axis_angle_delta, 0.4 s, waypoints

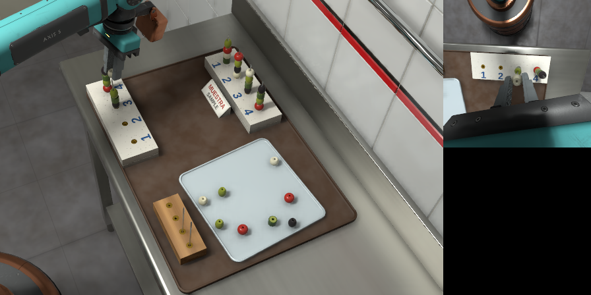R 610 35 162, -21 0 -98, 0 100 0, 21. Camera 109 -810 1132, 44 42 -79, 74 -67 5

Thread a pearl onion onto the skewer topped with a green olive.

position: -0.3 0.0 -1.4; rotation: 0.27 -0.53 -0.81 0.4; gripper: 2.0
